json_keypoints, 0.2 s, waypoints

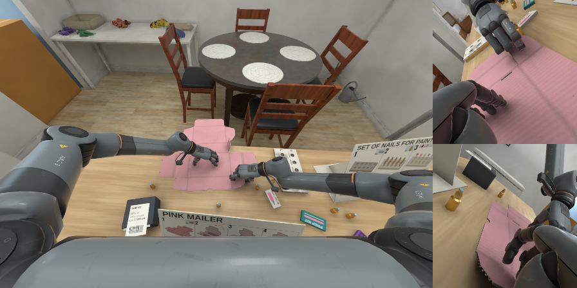R 400 -113 14, 3 26 -96, 14 95 27, 23, tips 17 19 108, 26 74 109, 6 44 75, -13 40 67. L 493 61 16, 1 -3 -100, -5 100 -3, 96, tips 17 12 121, 29 -106 123, 6 -107 124, -18 -107 121. Base. Head 0 54. Camera 118 1 719, 58 0 -81, 0 -100 0
{"right": {"points": [396.0, -144.4, 129.9, 397.1, -133.4, 8.4, 403.1, -92.3, 19.9], "thumb": [17.1, 19.2, 107.9], "index": [26.4, 73.7, 109.1], "middle": [5.6, 43.9, 74.9], "ring": [-13.1, 40.3, 67.0]}, "left": {"points": [491.7, 64.4, 136.2, 489.6, 118.6, 14.5, 495.5, 2.9, 18.1], "thumb": [17.2, 11.9, 121.4], "index": [29.1, -106.0, 123.5], "middle": [5.6, -107.3, 124.3], "ring": [-18.0, -107.0, 121.0]}, "base": [0.0, 0.0, 0.000], "head": [0.000, 0.950]}

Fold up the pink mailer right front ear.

{"right": {"points": [396.9, -118.1, 151.4, 397.1, -113.6, 29.6, 403.1, -72.1, 38.7], "thumb": [17.3, 19.1, 108.2], "index": [26.3, 73.8, 109.1], "middle": [5.6, 43.9, 75.0], "ring": [-13.1, 40.3, 67.1]}, "left": {"points": [493.6, 62.6, 122.9, 489.6, 120.1, 2.7, 495.4, 4.3, 3.1], "thumb": [18.1, 7.6, 122.3], "middle": [5.6, -108.1, 125.5]}, "base": [-0.1, 0.0, 0.000], "head": [-0.001, 0.949]}
